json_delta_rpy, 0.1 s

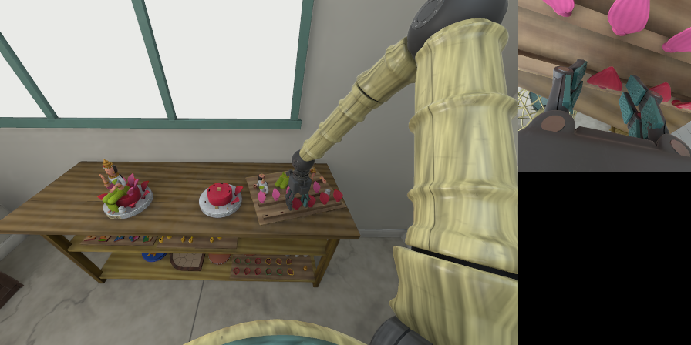R 638 -383 62, -4 0 -100, -9 -100 0, 62. Base. Head -19 38. Camera 132 -29 701, 75 -25 -61, -32 -95 0

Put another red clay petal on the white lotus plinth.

{"arm": {"position": {"x": 0.3, "y": 0.2, "z": -0.4}, "rotation": {"roll": 0.0, "pitch": 0.0, "yaw": -0.2}, "grip": 0.31}}
